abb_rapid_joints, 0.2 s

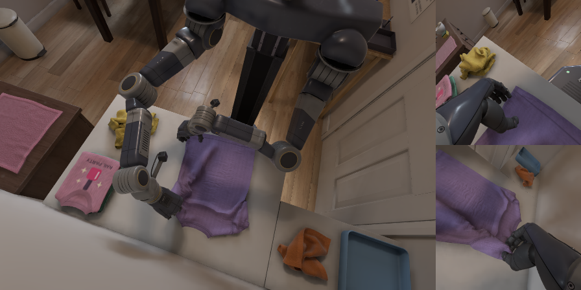R joints 21 73 -71 50 87 -81 -62, 597 -115 871, -1 -21 -98, 7 98 -21, 3, tips 17 40 123, 21 58 125, 4 57 125, -12 53 122, -27 55 109. L joints -8 55 -71 85 59 -81 -16, 317 -151 834, 2 25 -97, 16 95 25, 43, tips 15 -18 125, 21 -76 126, 4 -76 125, -12 -77 121, -27 -79 109. Torso joints 547. Base. Camera 657 34 1615, -41 -9 -91, -37 92 7
T_ROB_R: MoveAbsJ [20.6,73.3,-70.9,49.6,86.6,-80.5,-61.6], vmax, fine, tool0;
T_ROB_R: g_MoveTo 2.8;
T_ROB_R: Set_thumb [16.5,39.9,122.8];
T_ROB_R: Set_index [20.7,57.8,124.6];
T_ROB_R: Set_middle [4.0,57.4,124.7];
T_ROB_R: Set_ring [-12.0,53.0,121.7];
T_ROB_R: Set_little [-27.4,54.9,108.8];
T_ROB_L: MoveAbsJ [-8.1,54.7,-71.2,84.9,59.4,-80.8,-16.1], vmax, fine, tool0;
T_ROB_L: g_MoveTo 43.4;
T_ROB_L: Set_thumb [15.1,-17.9,124.6];
T_ROB_L: Set_index [20.9,-76.3,125.6];
T_ROB_L: Set_middle [4.2,-76.2,125.3];
T_ROB_L: Set_ring [-12.2,-76.7,121.4];
T_ROB_L: Set_little [-27.4,-78.6,109.0];
Set_torso [547.2];
Set_base [0.0,0.0,0.0];

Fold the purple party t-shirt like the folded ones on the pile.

T_ROB_R: g_MoveTo 0.0;
T_ROB_R: Set_thumb [16.4,45.9,120.7];
T_ROB_R: Set_index [20.3,53.2,123.4];
T_ROB_R: Set_middle [4.1,56.5,123.5];
T_ROB_R: Set_ring [-12.1,52.9,121.7];
T_ROB_R: Set_little [-27.4,54.8,108.8];
T_ROB_L: MoveAbsJ [-7.9,54.9,-70.5,83.5,63.6,-80.2,-26.4], vmax, fine, tool0;
T_ROB_L: g_MoveTo 42.9;
T_ROB_L: Set_thumb [14.9,-17.3,124.6];
T_ROB_L: Set_index [20.9,-76.2,125.6];
T_ROB_L: Set_middle [4.2,-76.3,125.3];
T_ROB_L: Set_ring [-12.2,-76.5,121.3];
T_ROB_L: Set_little [-27.4,-78.4,109.0];
Set_base [0.1,0.0,0.0];
